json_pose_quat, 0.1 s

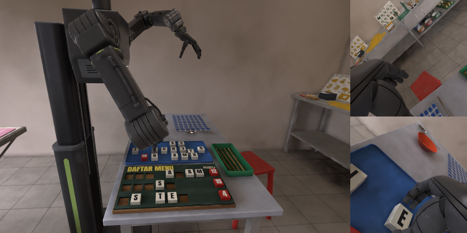R 242 38 30, 0 0 -100, 2 100 0, 42, tips 13 11 105, 20 66 105, 5 66 105, -8 34 55, -18 33 50. L 429 203 470, 0 0 -100, -100 0 0, 81, tips 13 10 103, 18 -89 104, 3 -90 105, -11 -90 102, -24 -88 86. Base. Camera 241 -796 482, 11 94 -32, 99 -11 3
{"right": {"position": [0.242, 0.038, 0.030], "rotation": [0.001, -0.012, -1.000, -0.001], "gripper": 0.042, "thumb": [0.013, 0.011, 0.105], "index": [0.020, 0.066, 0.105], "middle": [0.005, 0.066, 0.105], "ring": [-0.008, 0.034, 0.055], "little": [-0.018, 0.033, 0.050]}, "left": {"position": [0.429, 0.203, 0.470], "rotation": [0.001, 0.708, -0.707, -0.001], "gripper": 0.081, "thumb": [0.013, 0.010, 0.103], "index": [0.018, -0.089, 0.104], "middle": [0.003, -0.090, 0.105], "ring": [-0.011, -0.090, 0.102], "little": [-0.024, -0.088, 0.086]}, "base": [0.000, 0.000, 0.000]}

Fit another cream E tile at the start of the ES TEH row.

{"right": {"position": [0.241, 0.038, 0.022], "rotation": [0.001, -0.008, -1.000, -0.001], "gripper": 0.034, "thumb": [0.013, 0.015, 0.105], "index": [0.020, 0.061, 0.105], "middle": [0.005, 0.061, 0.105], "ring": [-0.008, 0.033, 0.055]}, "left": {"rotation": [0.000, 0.707, -0.707, -0.001]}}
